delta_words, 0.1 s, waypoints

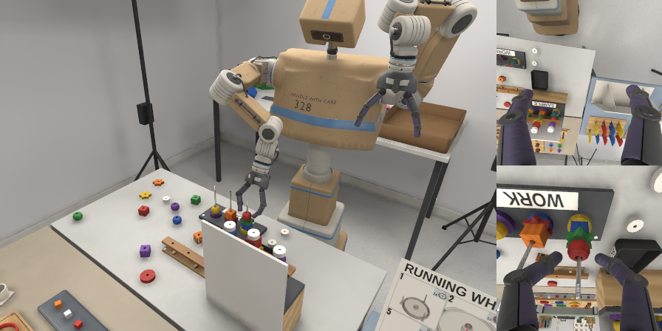R 8 730 964, -27 90 -35, 80 0 -60, 45, tips 0 -32 146, 0 30 147. L 369 346 827, -1 100 -2, 90 0 -44, 126, tips 0 75 146, 0 -74 147. Base. Camera 1630, 1 49 87, 100 -1 0

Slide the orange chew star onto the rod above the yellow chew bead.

R left 6 up 61 away 6 tipaway 0 open 1t500499500i500501500 L right 1 tipaway 0 B500501500
